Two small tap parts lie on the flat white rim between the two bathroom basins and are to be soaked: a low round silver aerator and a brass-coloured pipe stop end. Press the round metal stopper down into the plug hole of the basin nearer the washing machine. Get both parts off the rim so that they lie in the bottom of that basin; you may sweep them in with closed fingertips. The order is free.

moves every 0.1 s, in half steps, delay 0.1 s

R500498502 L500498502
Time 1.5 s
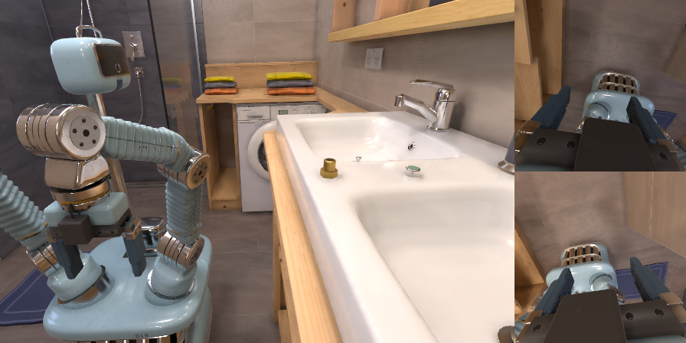C523 R337578330500600500400500497094e322556399 L439578333500600500400500497094e455558401

R500492502 L500492502
R500480502e500484498 L500480502e500484498
R500466502e500466500 L500466502e500466500
R500452502e502456498 L500452502e500456498
R500442502e506458494 L500442502e496458492
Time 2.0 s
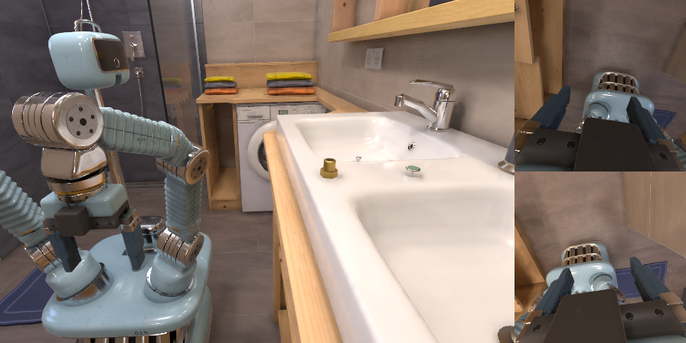C523 R337573330500600500400500497094e323553399 L439573333500600500400500497094e455555400

R500444500e506458494 L500446500e496458492
R500454502e502456498 L498454500e498458498
R500456502e500456500 L500456502e500456500
R498454502e500456500 L500452502e500456500
R498452502e502456498 L500452502e500456498
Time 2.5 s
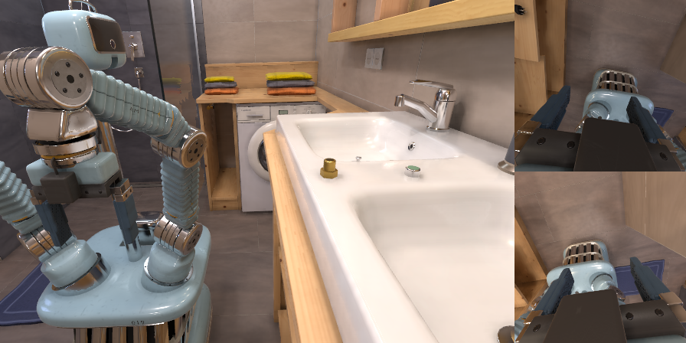C523 R337561330500600500400500497094e323542399 L439561333500600500400500497094e455544400

R500454502e502456498 L500454502e500456498
R502458502e498456500 L500458502e502456502
R500470502e494456506 L500468502e504456508
R498484502
hold
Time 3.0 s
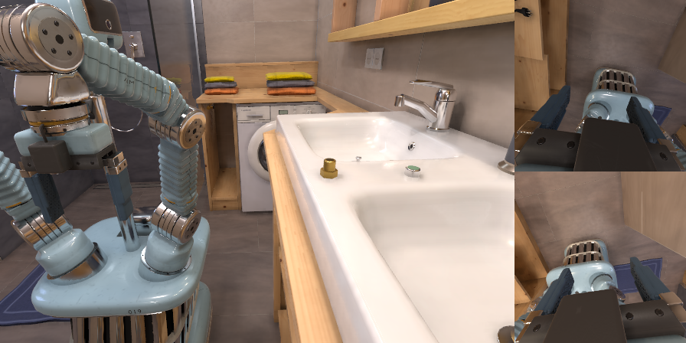C523 R337551330500600500400500497094e323531399 L439551333500600500400500497094e455532400

hold
hold
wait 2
E500509
E500532
E500560
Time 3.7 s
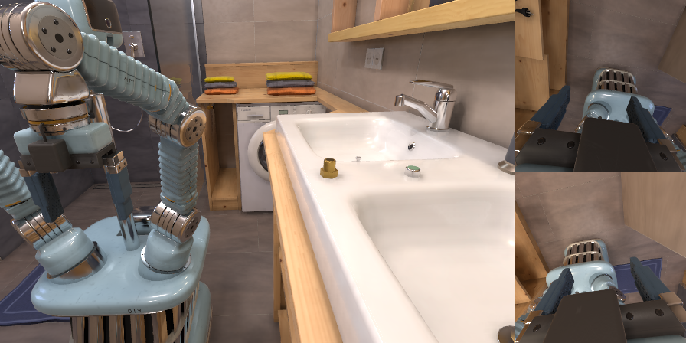C523 R337551330500600500400500497094e323530400 L439551333500600500400500497094e455531401

E500577
E500571
E500547
hold
hold
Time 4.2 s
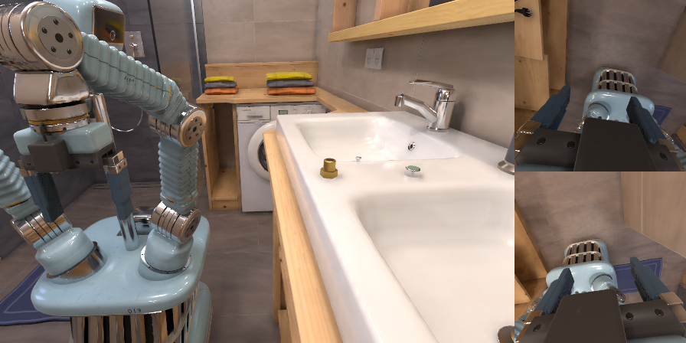C523 R337551330500600500400500497094e323530400 L439551333500600500400500497094e455531401

hold
hold
hold
hold
L525488521494496498460
L552478542488494497460
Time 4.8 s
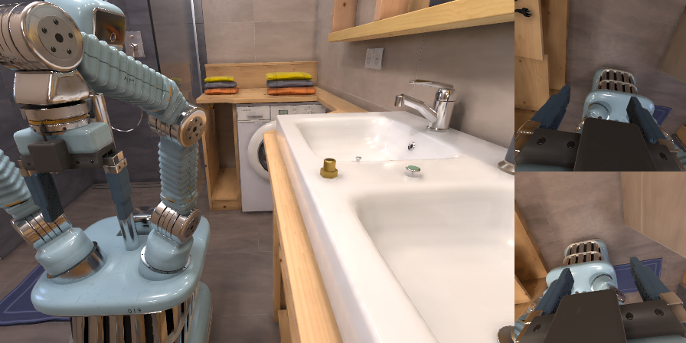C523 R337551330500600500400500497094e323530400 L439551333500600500400500497094e455531401

L575470561484490497460
R500496502 L583468565482490497460
L589466566482490497460
L589464568482488495460
L589466568484488495466
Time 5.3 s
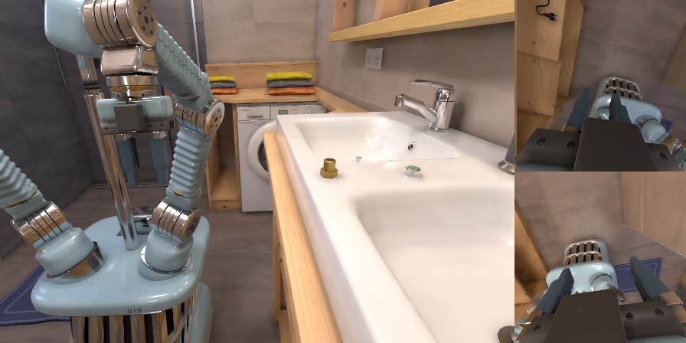C523 R337551330500600500400500497094e323530399 L459544348504599485401502489027e464531420

L589468570486488495500
L591472570488488493500
L591474572490488490500
L591478570494488490500
L593482570496488490500
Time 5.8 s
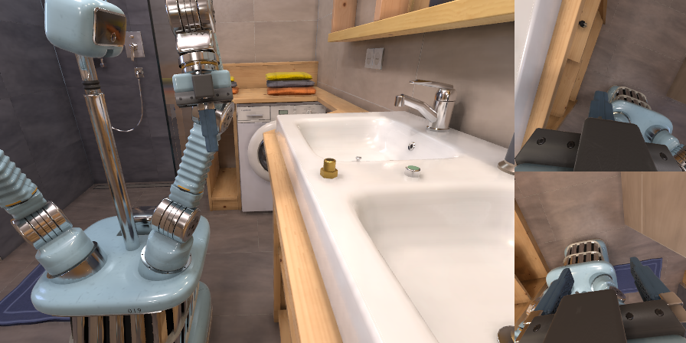C523 R337551330500600500400500497094e323530399 L483538366511596474403505478000e469534439

L591488570500488490500
L593490572504488490500
L593494572505488488500e491502520
L593496570507488488500e481496515
L591498572509488486500e478494509
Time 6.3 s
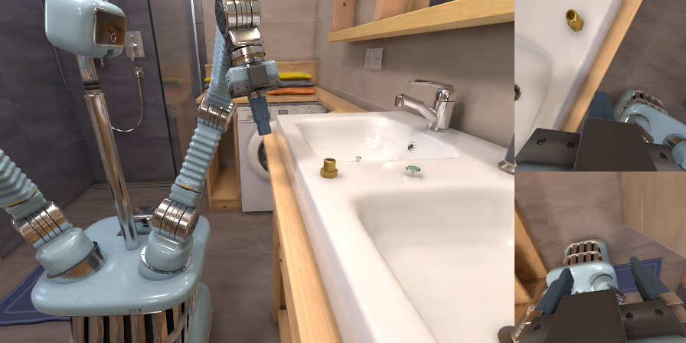C523 R337551330500600500400500497094e323530399 L507536384522595477406514468000e470536448

L593498572511488486500e488496503
L593500572511488486500
L593500570511486488500
L593500570511486488500
L593502572511486486500
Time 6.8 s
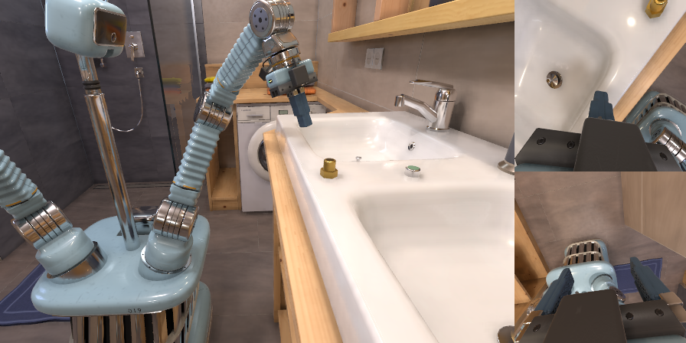C523 R337551330500600500400500497094e323530399 L531537402533594488412526460000e468536448

L593510572509488488500
L591520568508488492500
L587534562506488500500
L579548559504488504500e533510485
L562548545502490506500
